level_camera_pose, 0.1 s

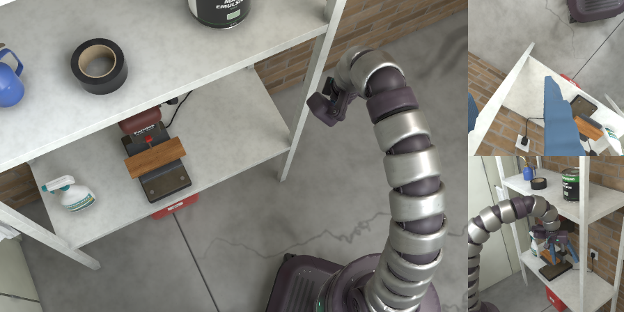R 263 1250 561, -2 100 2, -33 1 -94, 99. Camera 2319, 1 94 34, 100 -1 0
R566812390498600502467501406099

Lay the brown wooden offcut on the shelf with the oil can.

R557817384490599508464504407084
